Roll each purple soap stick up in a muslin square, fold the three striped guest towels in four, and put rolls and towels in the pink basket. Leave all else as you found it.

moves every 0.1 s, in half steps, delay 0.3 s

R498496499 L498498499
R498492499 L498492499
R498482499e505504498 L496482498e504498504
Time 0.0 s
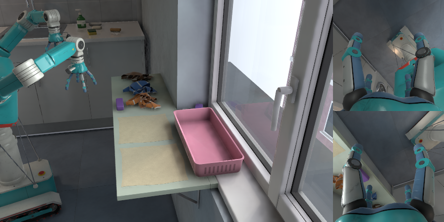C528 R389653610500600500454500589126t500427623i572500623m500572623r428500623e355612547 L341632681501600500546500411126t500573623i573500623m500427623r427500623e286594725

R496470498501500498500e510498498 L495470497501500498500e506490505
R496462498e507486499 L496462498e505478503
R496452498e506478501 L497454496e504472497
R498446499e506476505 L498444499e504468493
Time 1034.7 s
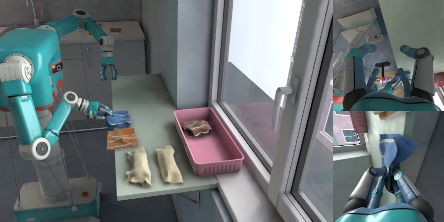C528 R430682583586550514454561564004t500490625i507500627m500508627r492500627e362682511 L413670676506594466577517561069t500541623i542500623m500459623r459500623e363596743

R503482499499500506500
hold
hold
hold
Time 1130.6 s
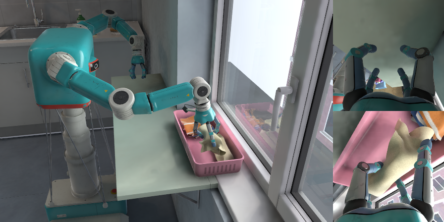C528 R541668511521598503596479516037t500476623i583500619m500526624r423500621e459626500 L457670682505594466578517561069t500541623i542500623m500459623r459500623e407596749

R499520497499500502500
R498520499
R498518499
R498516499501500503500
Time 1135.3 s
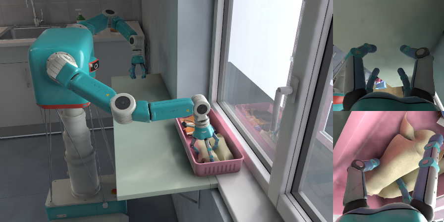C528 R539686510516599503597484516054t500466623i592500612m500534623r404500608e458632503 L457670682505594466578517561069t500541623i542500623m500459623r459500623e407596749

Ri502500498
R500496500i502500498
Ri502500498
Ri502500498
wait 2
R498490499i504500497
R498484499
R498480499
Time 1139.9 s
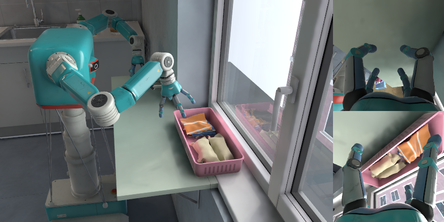C528 R508645529529596504592471528126t500427623i592500612m500573623r404500608e444620480 L457670682505594466578517561069t500541623i542500623m500459623r459500623e407596749

R456486530499494497500e495486493
R454486529500494496500e493474492
R454484529500494496500e495480493
R456484530500494496500
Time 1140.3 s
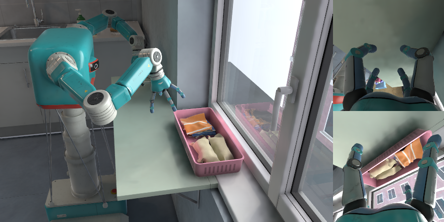C528 R498642536532595505589469533126t500427623i592500612m500573623r404500608e442617478 L457670682505594466578517561069t500541623i542500623m500459623r459500623e407597749

R456486530499494497500
R456486530499494497500e505480503
R457486528498494495500e502472496
R465488521e503480499
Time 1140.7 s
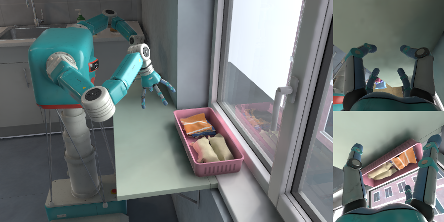C528 R488639543535594506586466537126t500427623i592500612m500573623r404500608e442614478 L457670682505594466578517561069t500541623i542500623m500459623r459500623e407596749

R475492514501496498500
R487494507500498500500
hold
hold
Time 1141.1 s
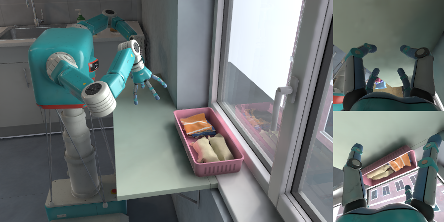C528 R481637548537593506584464540126t500427623i592500612m500573623r404500608e442610478 L457670682505594466578517561069t500541623i542500623m500459623r459500623e407596749

hold
hold
hold
hold
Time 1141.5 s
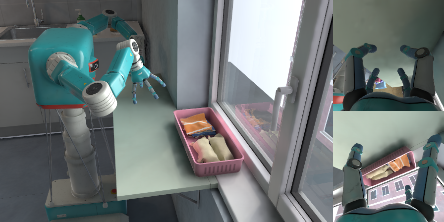C528 R480637548537593506584464540126t500427623i592500612m500573623r404500608e443610478 L457670682505594466578517561069t500541623i542500623m500459623r459500623e407597749

hold
hold
hold
hold
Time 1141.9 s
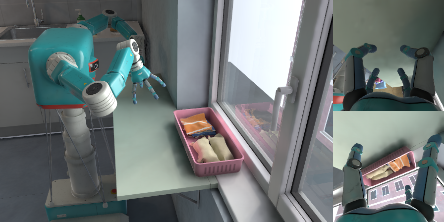C528 R481637548537593506584464540126t500427623i592500612m500573623r404500608e443610478 L457670682505594466578517561069t500541623i542500623m500459623r459500623e407597749

hold
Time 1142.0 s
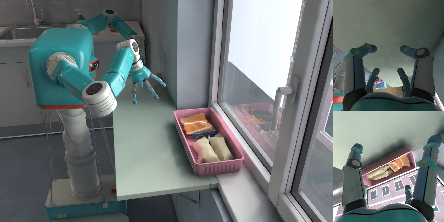C528 R481637548537593506584464540126t500427623i592500612m500573623r404500608e443610478 L457670682505594466578517561069t500541623i542500623m500459623r459500623e407597749

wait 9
Ri502500498
hold
Ri504500496
hold
hold
hold
hold
hold
hold
Ri502500498
hold
Ri504500496
done
